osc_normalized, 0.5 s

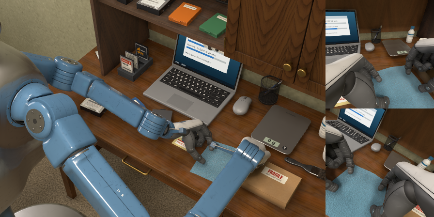R 540 -631 789, -3 17 -98, 100 9 -1, 29, tips 21 31 176, 22 102 178, 9 62 106, -14 57 94, -30 56 85. L 529 -499 789, 4 -56 -83, -100 -9 1, 30, tips 21 -31 177, 22 -102 178, 9 -62 106, -14 -57 94, -30 -56 85. Camera -465 -1047 2204, 56 42 -72, 58 -82 -3

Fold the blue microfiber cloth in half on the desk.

[0.000, 0.001, -0.044, 0.000, 0.000, 0.000, 0.56, 0.000, 0.000, 0.000, 0.000, 0.000, 0.000, 0.000, 0.000, 0.000, 0.000, 0.000, 0.000, 0.000, 0.000, 0.000, -0.005, 0.001, -0.050, 0.000, 0.000, 0.000, 0.57, 0.000, 0.000, 0.000, 0.000, 0.000, 0.000, 0.000, 0.000, 0.000, 0.000, 0.000, 0.000, 0.000, 0.000, 0.000]
